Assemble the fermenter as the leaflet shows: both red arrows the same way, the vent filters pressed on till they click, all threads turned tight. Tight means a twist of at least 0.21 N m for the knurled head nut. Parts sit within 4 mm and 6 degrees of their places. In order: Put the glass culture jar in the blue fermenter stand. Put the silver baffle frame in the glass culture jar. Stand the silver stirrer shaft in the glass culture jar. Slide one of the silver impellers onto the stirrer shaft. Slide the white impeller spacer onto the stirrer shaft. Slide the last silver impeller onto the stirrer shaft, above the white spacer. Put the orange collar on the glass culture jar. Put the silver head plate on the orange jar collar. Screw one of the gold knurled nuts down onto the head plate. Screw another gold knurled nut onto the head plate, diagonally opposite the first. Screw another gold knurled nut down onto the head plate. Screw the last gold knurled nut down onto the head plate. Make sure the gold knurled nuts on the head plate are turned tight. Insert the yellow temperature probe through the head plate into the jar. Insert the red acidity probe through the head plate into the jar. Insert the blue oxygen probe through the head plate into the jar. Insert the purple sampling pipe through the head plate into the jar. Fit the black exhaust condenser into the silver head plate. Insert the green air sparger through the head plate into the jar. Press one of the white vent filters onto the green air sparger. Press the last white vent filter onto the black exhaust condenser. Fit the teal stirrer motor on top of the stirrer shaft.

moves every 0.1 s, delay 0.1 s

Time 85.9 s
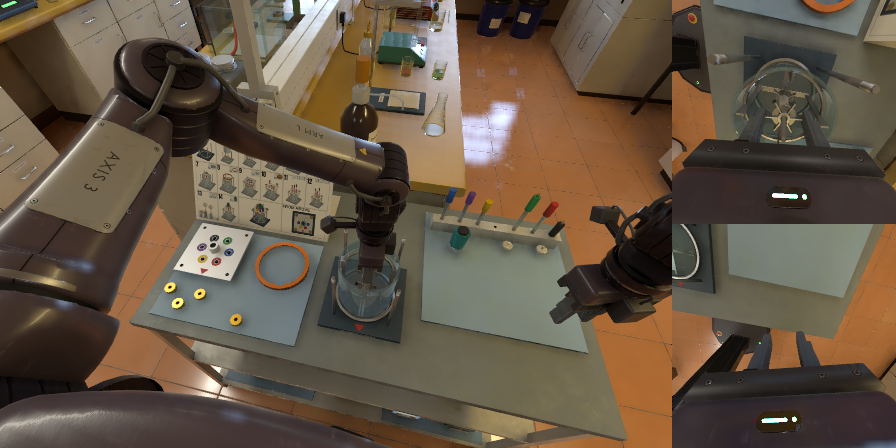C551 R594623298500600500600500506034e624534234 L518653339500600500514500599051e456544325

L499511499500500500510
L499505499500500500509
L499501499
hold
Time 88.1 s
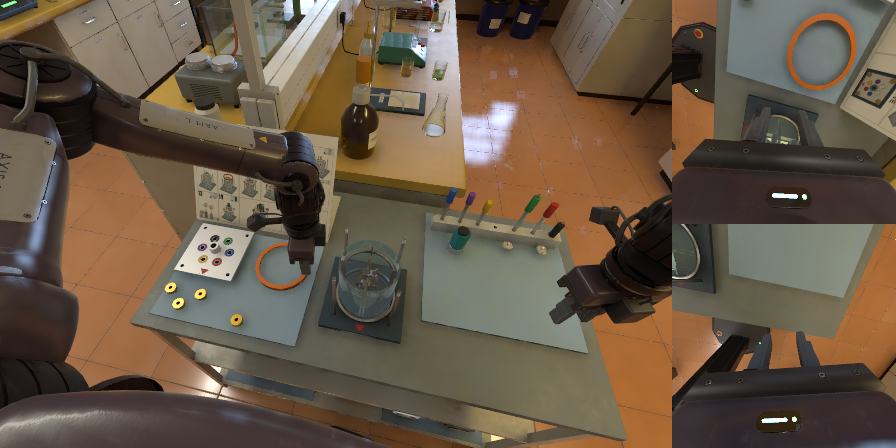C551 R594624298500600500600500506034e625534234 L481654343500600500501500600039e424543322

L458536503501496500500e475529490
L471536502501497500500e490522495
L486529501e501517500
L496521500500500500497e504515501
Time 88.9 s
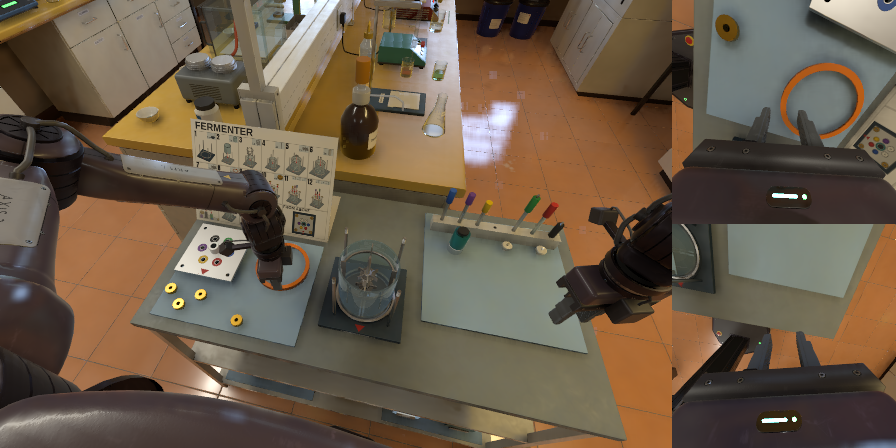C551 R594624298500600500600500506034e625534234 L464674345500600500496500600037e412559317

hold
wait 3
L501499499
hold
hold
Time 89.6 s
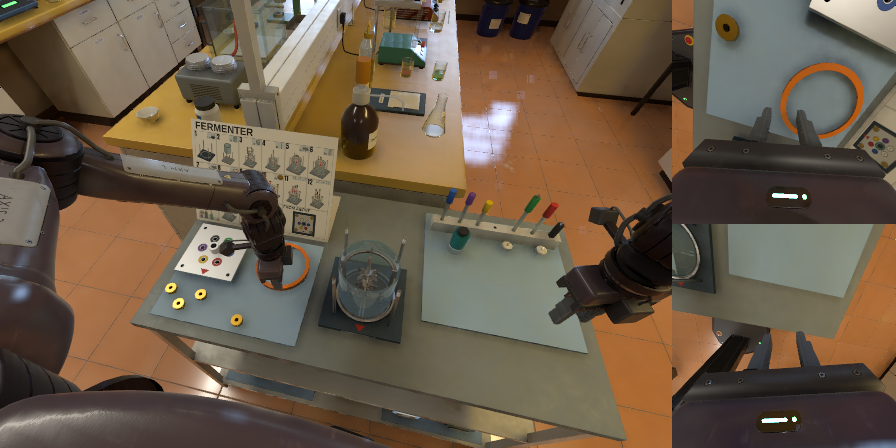C551 R594624298500600500600500506034e625534234 L465674345500600500496500600036e413559317

hold
L500507498
L500514498500499500500
L499518499
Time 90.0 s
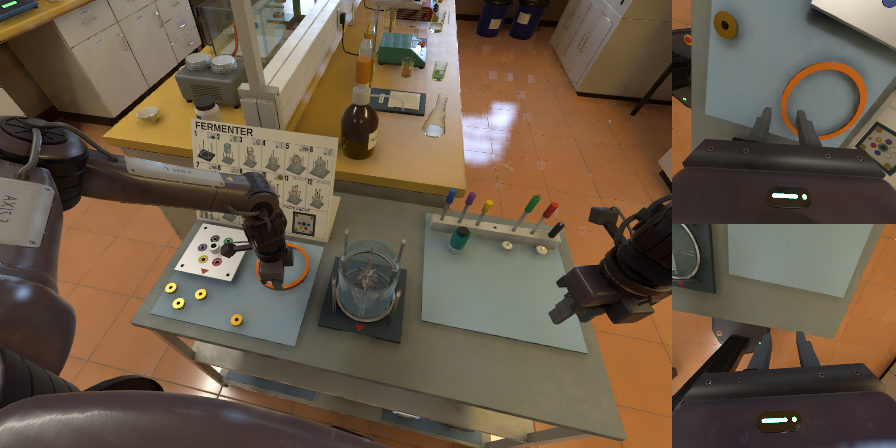C551 R594624298500600500600500506034e625534234 L465676345500600500496500600036e413559318

L500519499
L500517499
L499512499
L499506499
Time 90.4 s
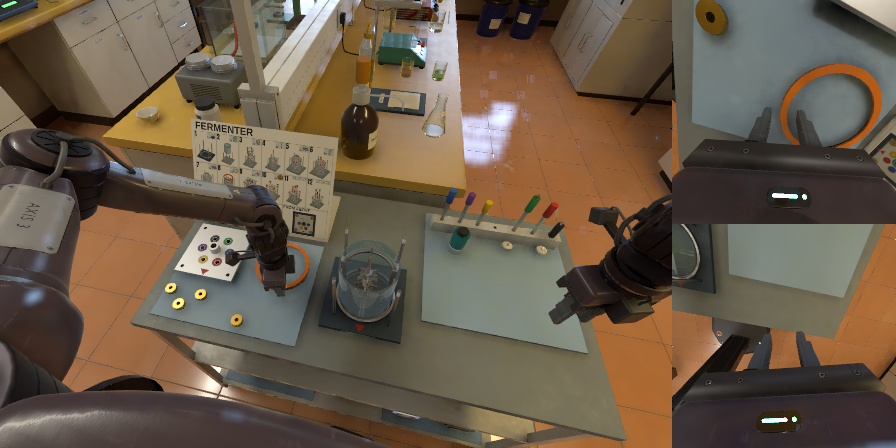C551 R594624298500600500600500506034e625534234 L465685345500600500495500600036e416564318

hold
L500499499
L500499499500500500464
hold
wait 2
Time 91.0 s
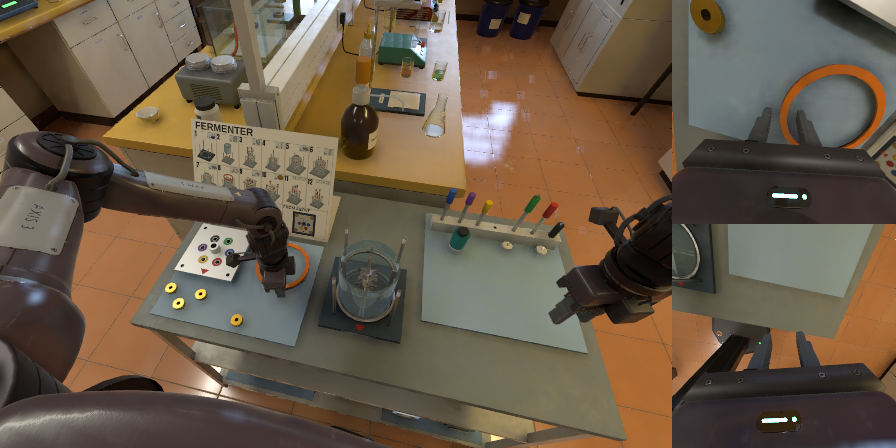C551 R594624298500600500600500506034e625534234 L465686345500600500495500600036e417565318

hold
hold
hold
hold
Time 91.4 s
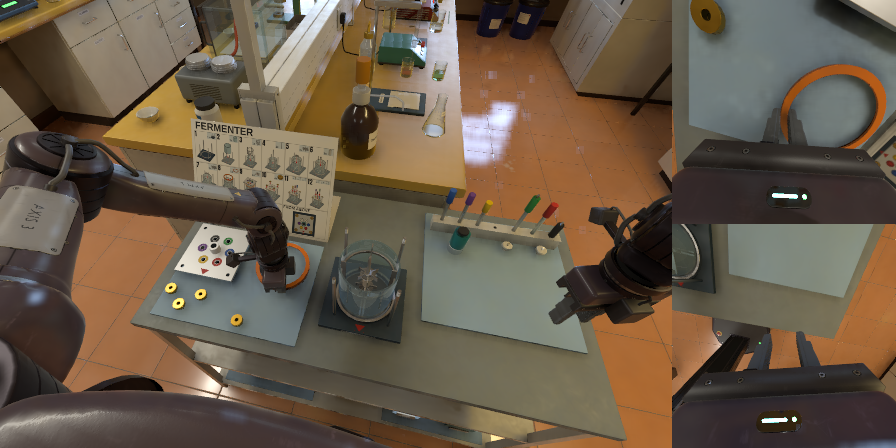C551 R594624298500600500600500506034e625534234 L465686345500600500495500600010e417565318

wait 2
L500489499
L500476499
L499462499
L499452498e487475496
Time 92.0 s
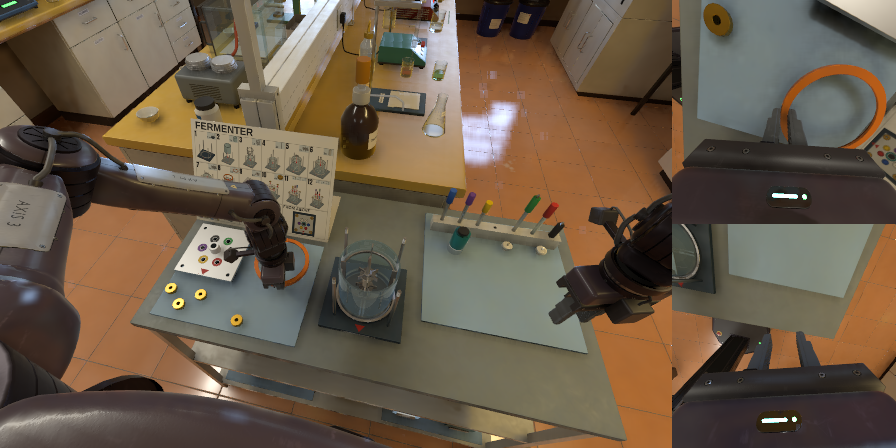C551 R594624298500600500600500506034e625534234 L465679345500600500495500600010e414562318

L501443499e488471496
L504439497
L515440493
L526445489
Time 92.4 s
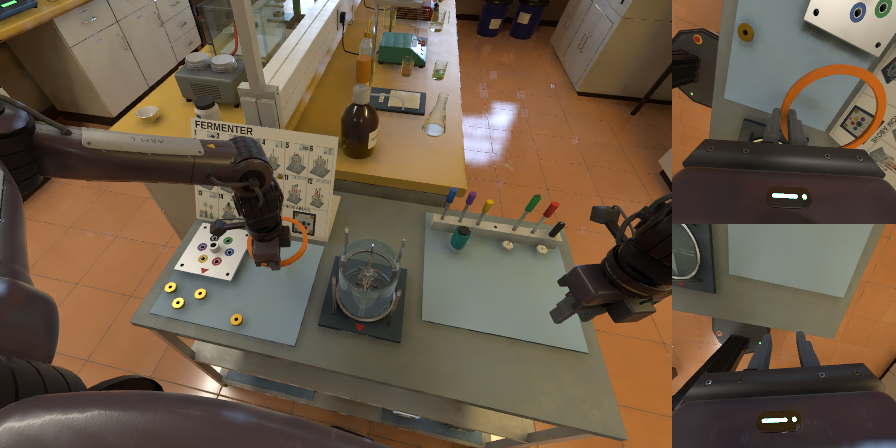C551 R594623298500600500600500506034e625534234 L467653344501600500495500600010e408550315

L538455484e523479511
L549466479e537475516
L555474477e545479517
L556478476e550479514
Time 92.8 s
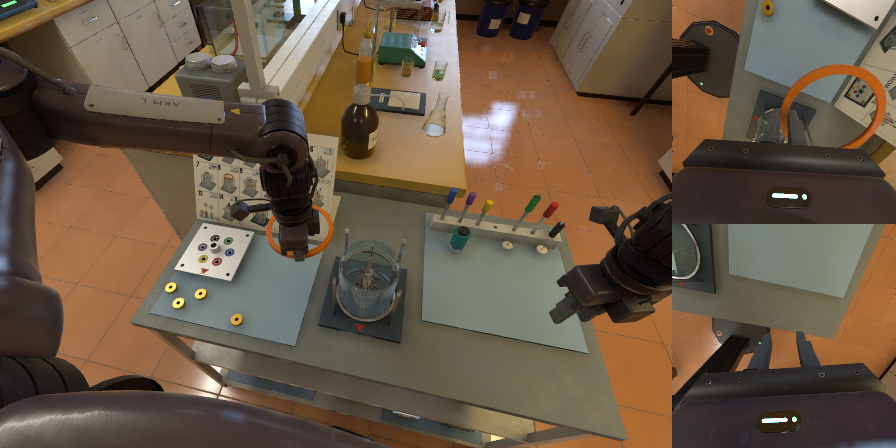C551 R595624298500600500600500506034e625534234 L485635337500600500495500600010e416541318

L556480475e551479510
L555482476e552486507
L552492477
L546504479
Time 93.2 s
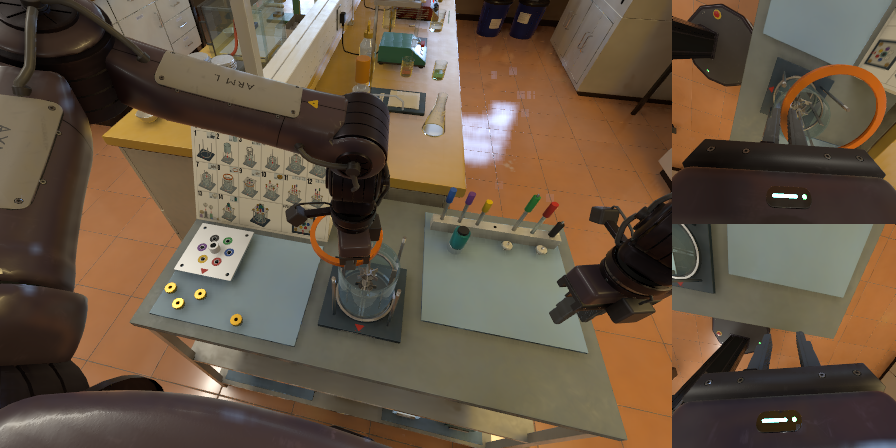C551 R594624298500600500600500506034e624534234 L509627326500600500495500600010e437532323

L528521487
L508533496
L498531500
L497522500
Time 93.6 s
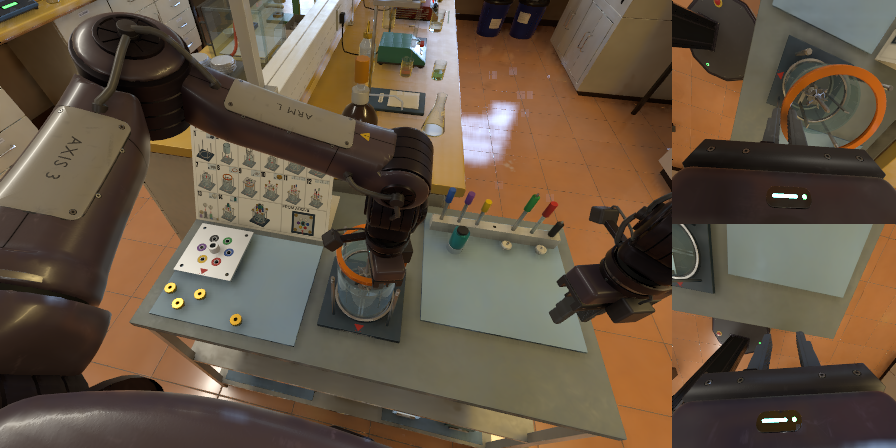C551 R594624298500600500600500506034e624534234 L519636322499600500495500600010e451538325

L498510500
L499502499
hold
hold
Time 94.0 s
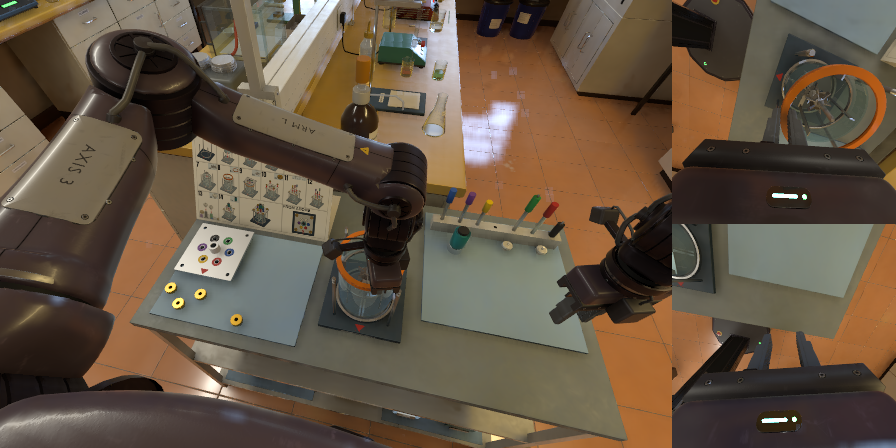C551 R594624298500600500600500506034e624534234 L520642322500600500495500600010e452542325

hold
hold
L497499500
hold
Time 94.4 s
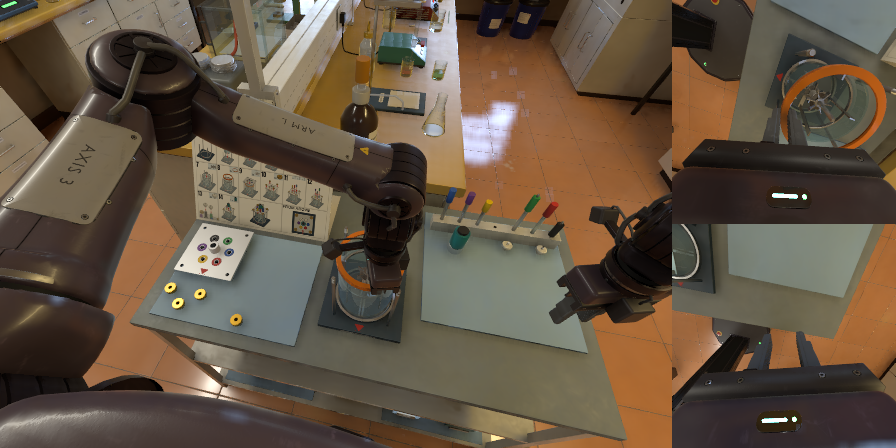C551 R594624298500600500600500506034e624534234 L520642322500600500495500600010e452542325

L498500499
L498500499
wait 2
L499500500
L499502500
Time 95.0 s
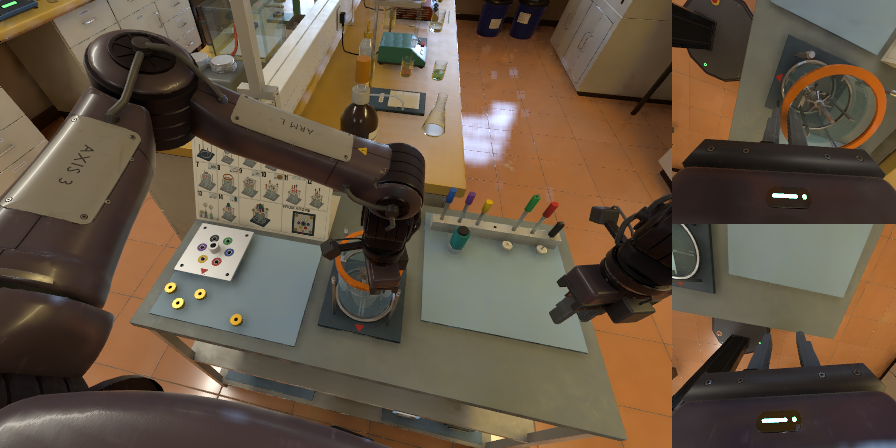C551 R594624298500600500600500506034e624534234 L519642322500600500495500600010e452542325

L499504499
L498504499e502500500
L498504499
L499503499
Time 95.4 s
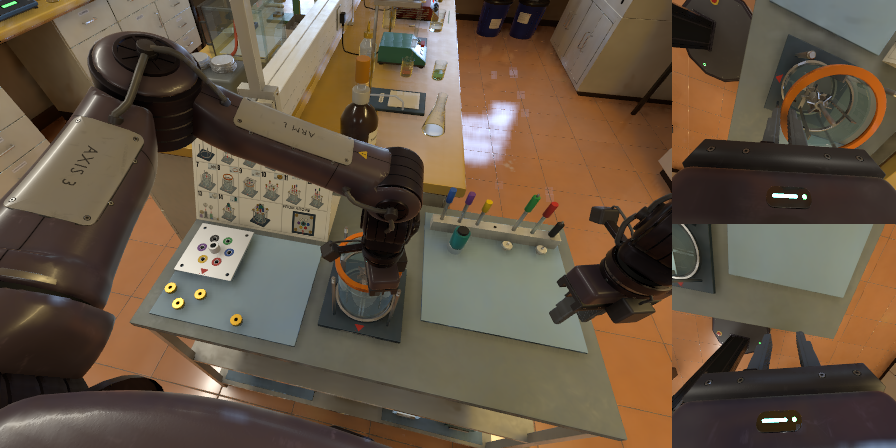C551 R594624298500600500600500506034e624534234 L519644322500600500495500600010e452542325

L499504499
L499504500
L499504500
L499504499
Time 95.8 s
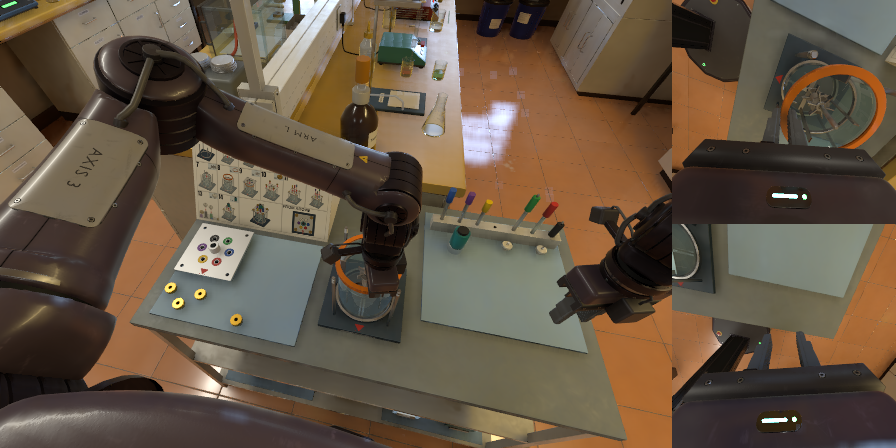C551 R594624298500600500600500506034e624534234 L519646322500600500495500600010e453543325

L499504499
L498504500
L498503499
hold
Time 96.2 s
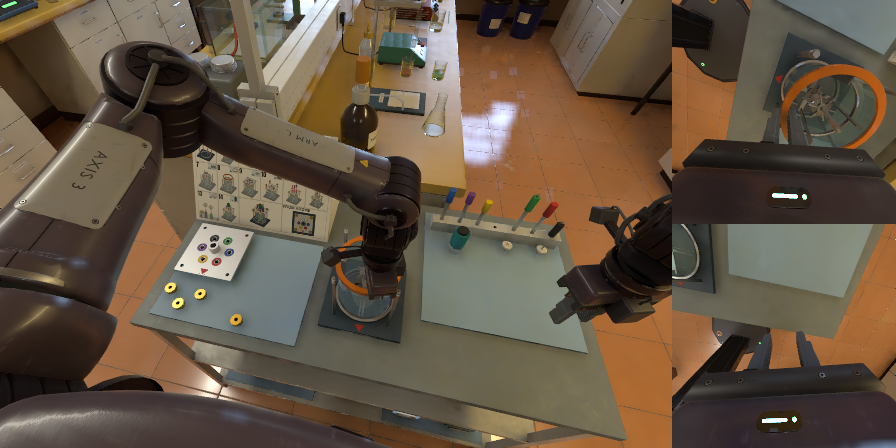C551 R594624298500600500600500506034e624534234 L519648322500600500495500600010e453544325

hold
L499499500
hold
hold
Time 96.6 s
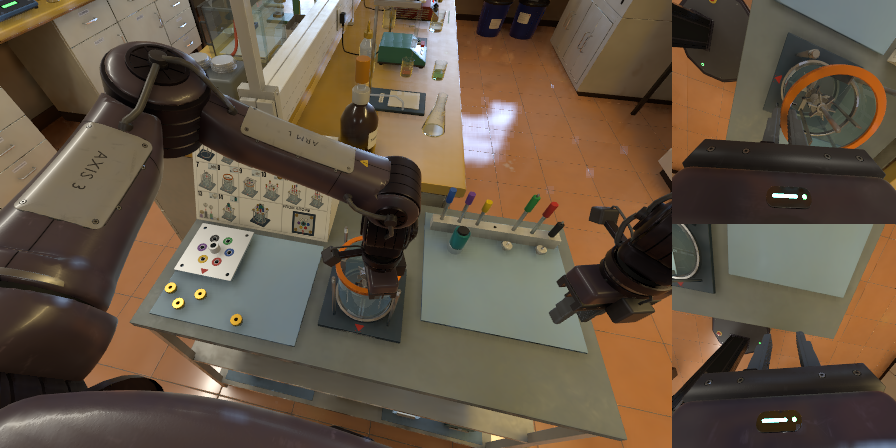C551 R594624298500600500600500506034e624534234 L519648322500600500495500600010e453544325

hold
L498500498500500500510
L498500499500500500507
hold
hold
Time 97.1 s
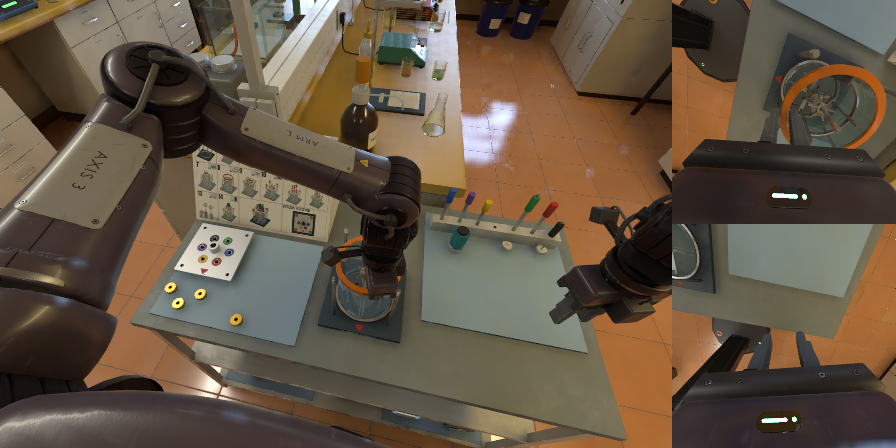C551 R594624298500600500600500506034e624534234 L519648322500600500495500600020e453544325

L499499499
hold
hold
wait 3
L499490499
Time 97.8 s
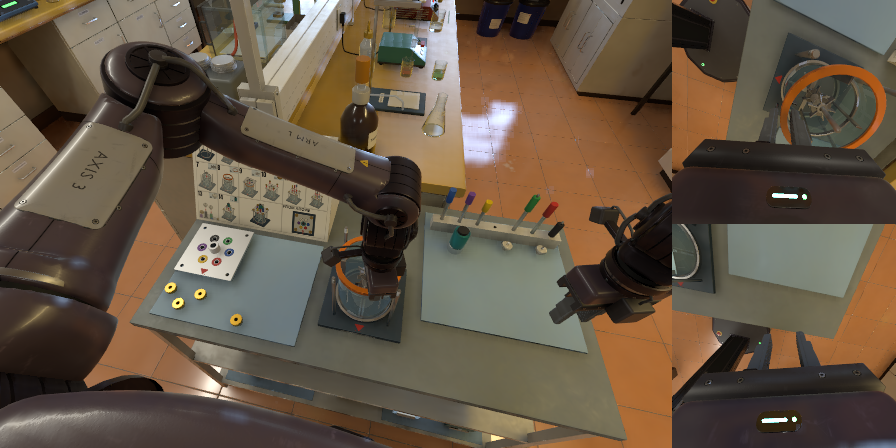C551 R594624298500600500600500506034e624534234 L519648322500600500495500600017e453544325

L498480499
L493470501
L486466505500500500505
L468480515500499500500e470485497
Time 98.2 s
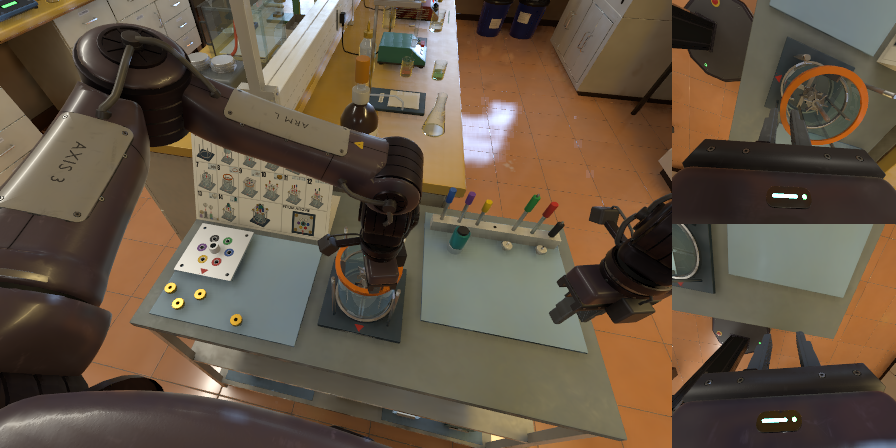C551 R594624298500600500600500506034e624534234 L517638323500600500495500600017e450540325

L450498523500498500509
L442507526500498500500
L441509527500498500507
L443509526500498500500
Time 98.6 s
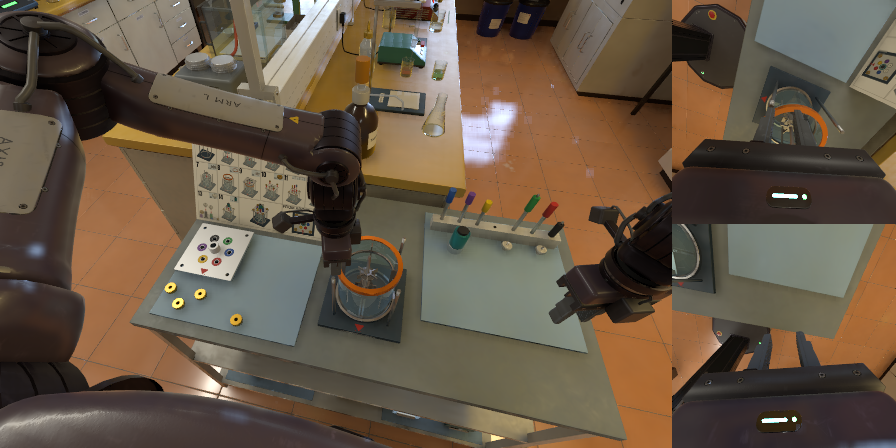C551 R594624298500600500600500506034e624534234 L500636332500600500493500600026e432537323

L443508525500498500504e462502486
L443508526e466501485
L443508526501498500504e470504485
L444508526e474508486
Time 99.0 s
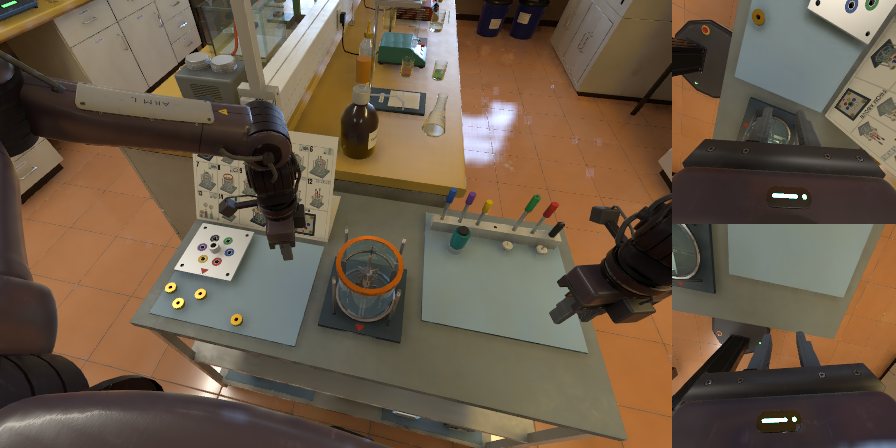C551 R594624298500600500600500506034e625534234 L472641346501600500490500599038e413539317

L444508527500498501504e476514487
L443508526500498501500
L443508526500498500504
L444508526501498500500
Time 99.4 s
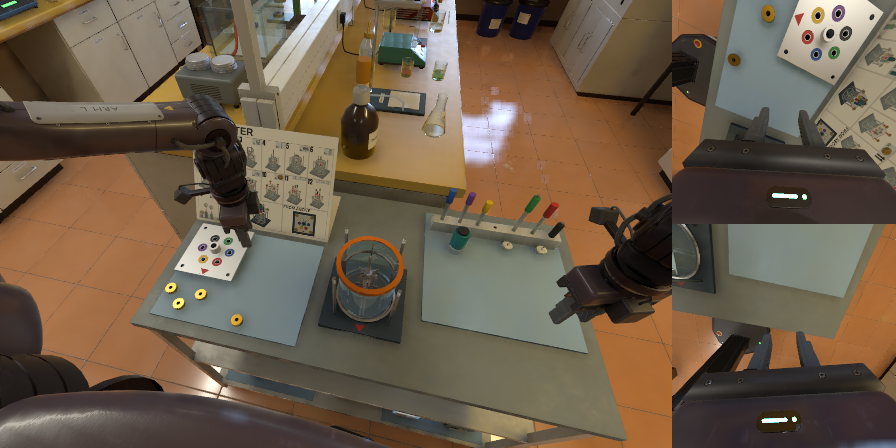C551 R595624298500600500600500506034e625534234 L447645358500600500487500599046e401543310

L445511525501498501503
L448520523
Re499500503 L455529521500499500500e506522507
L470537515
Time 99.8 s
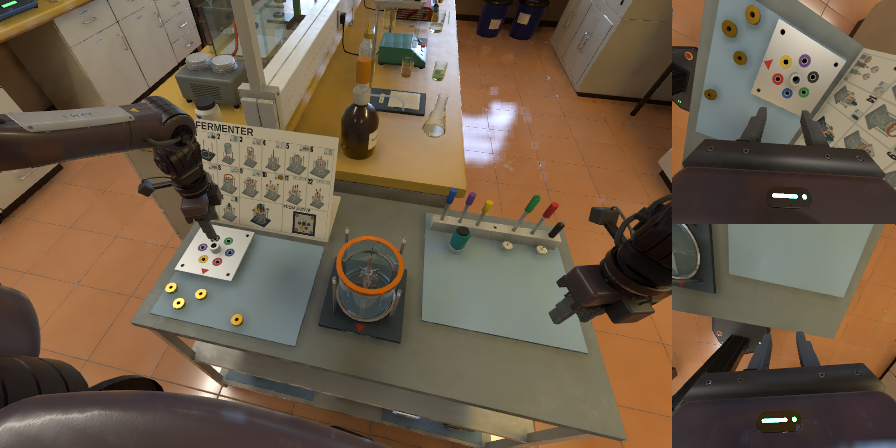C551 R595624298500600500600500506034e625534234 L423653370500600500485500599049e398547308

L484540507501499500500
L495531502
L500521499
L502510499
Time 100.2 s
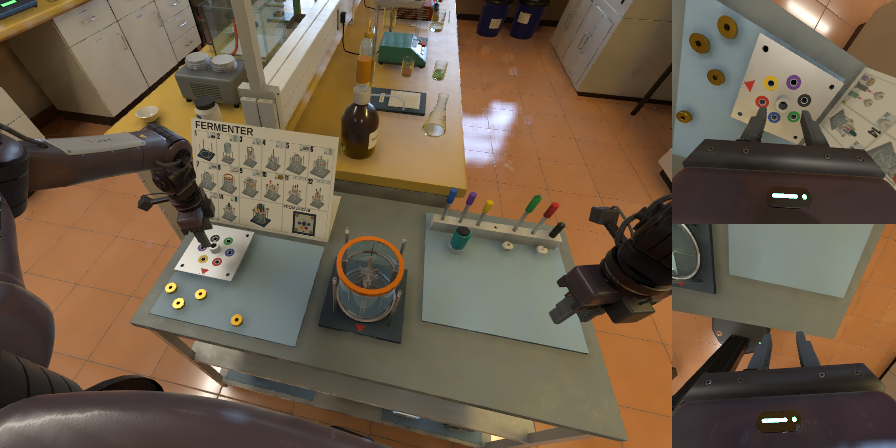C551 R595624298500600500600499506034e625534234 L416668373501600500483500599049e402557310

L501502498
hold
hold
hold
hold
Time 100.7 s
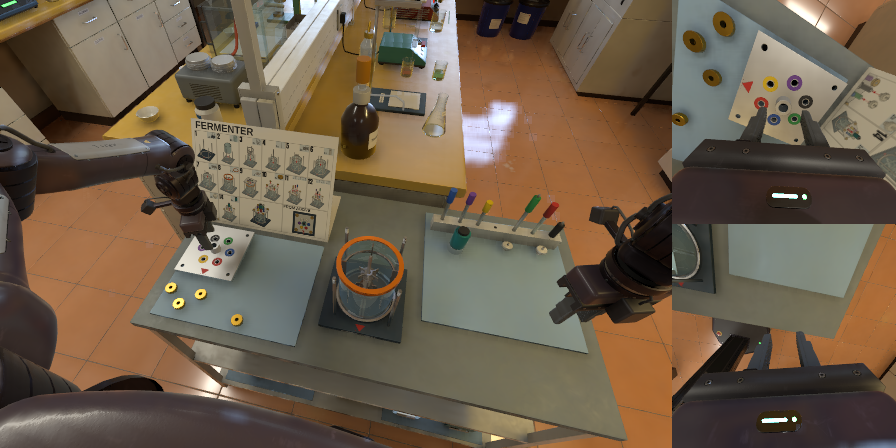C551 R595624298500600500600500506034e625534234 L416670373500600500483500599049e403558311

L501498499
L502498498
hold
L501499498
hold
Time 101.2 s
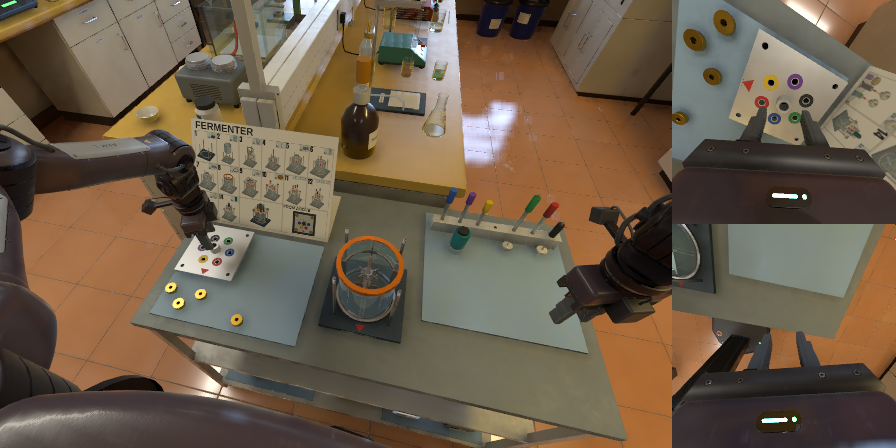C551 R595624298500600500600500506034e625534234 L417669373500600500483500599049e403558311

hold
L500506499500500501500
L500514499
L501518499
L501519499
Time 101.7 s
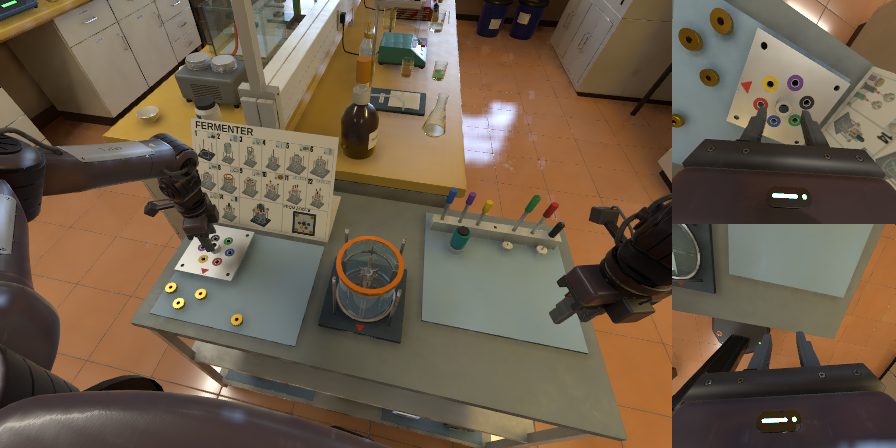C551 R595624298500600500600500506034e625534234 L417672373500600500483500599049e404560312

L500516498
L500511498500500500500
L500505499
hold
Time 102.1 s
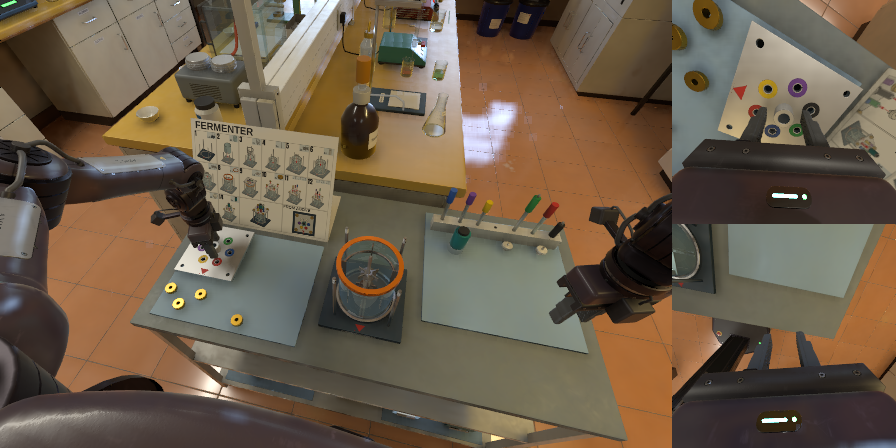C551 R595624298500600500600500506034e625534234 L417680373500600500483500599049e407564313

hold
L500499499500500500460
L500499499500500500460
L500499498500500500460
hold
L500498499500500500460
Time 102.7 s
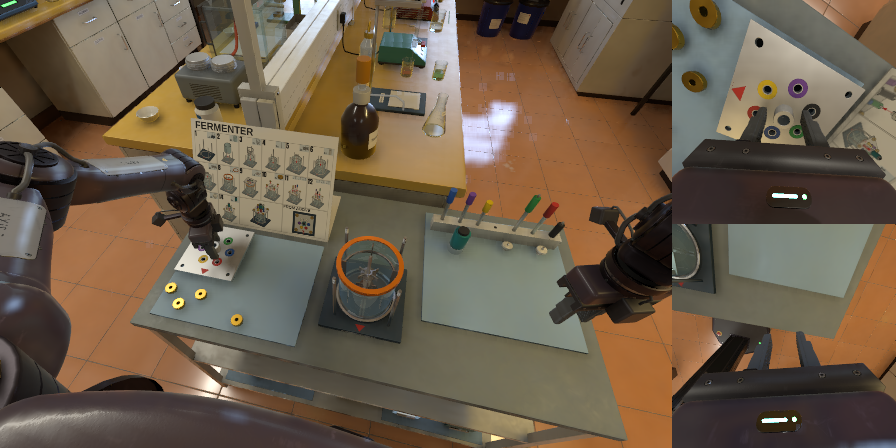C551 R595624298500600500600500506034e625534234 L417681373500600500483500599049e408565313

L501498499500500500471
hold
hold
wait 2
L500488499
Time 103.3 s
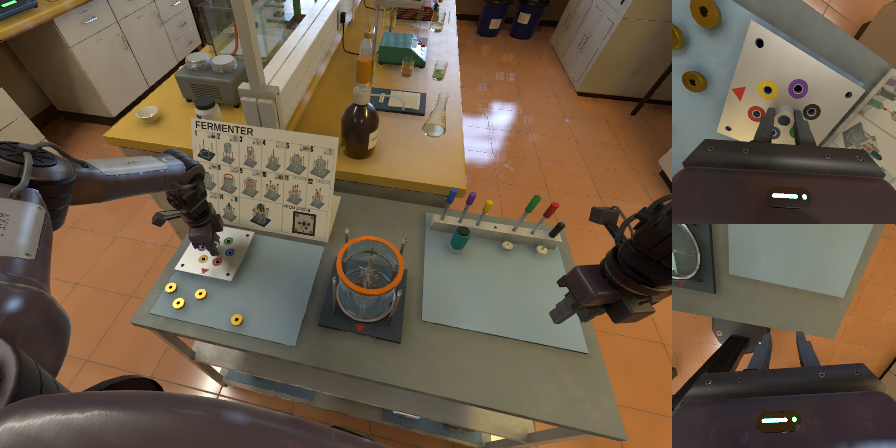C551 R595624298500600500600500506034e625534234 L417681373500600500483500599026e408565313

L500475499
L501459499
L502446497e486472493
L508438496
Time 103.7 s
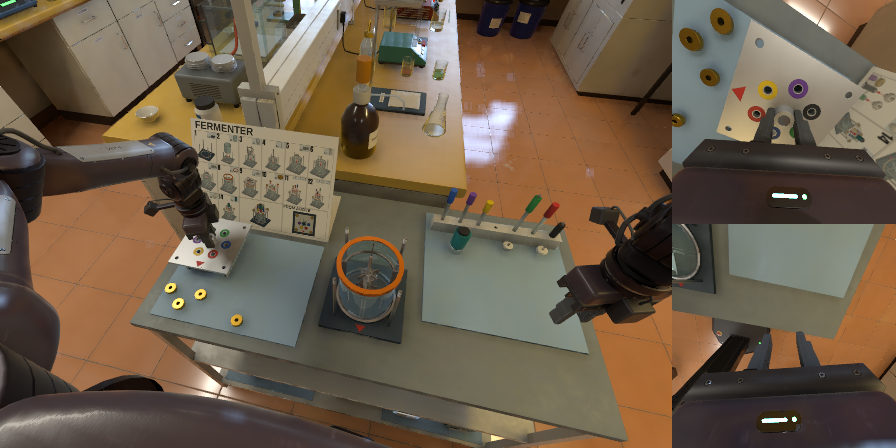C551 R595624298501600500600499506034e625534233 L417668372500600500483500599026e404559311

L517439493
L534451488
L549465483500500500500
L558476481e510492508
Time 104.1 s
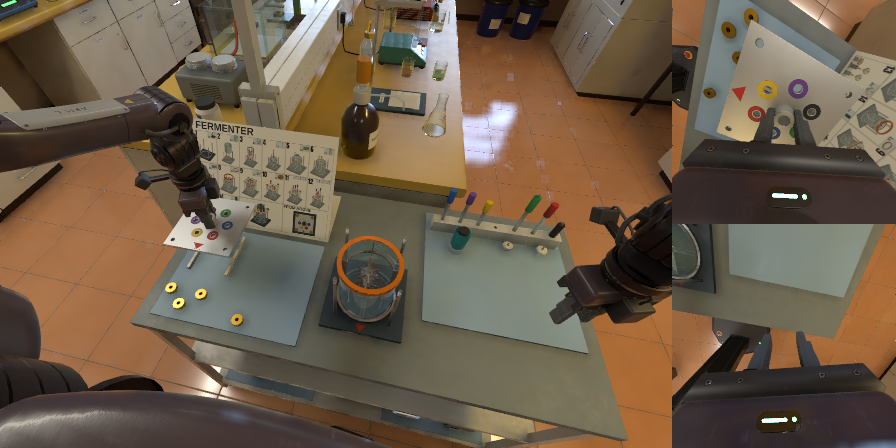C551 R595623298501600500600499506034e625534234 L428646369500600500483500599026e398549307

L561482480e517491513
L562484480e520493515
L561485478e524496517
L562484479e531488519
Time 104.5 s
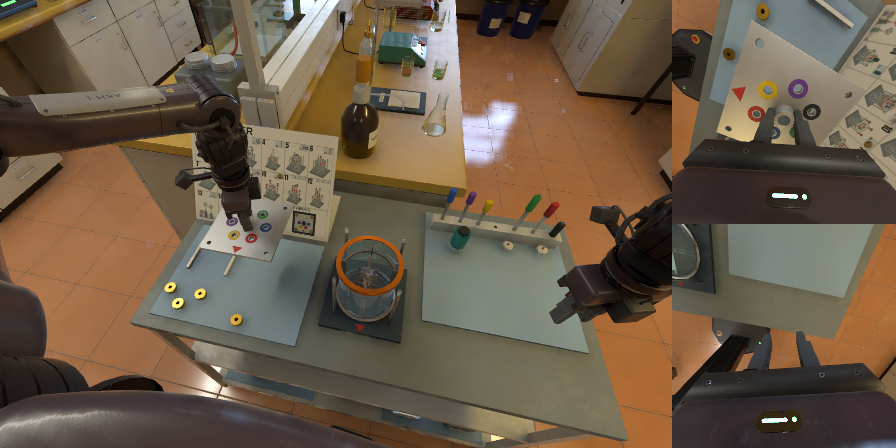C551 R594623298500600500600500506034e625534234 L454638360499600500483500599026e403545311

L561485479e536484519
L561485479e540485518
L561485479e544485516
L560484480e547488514
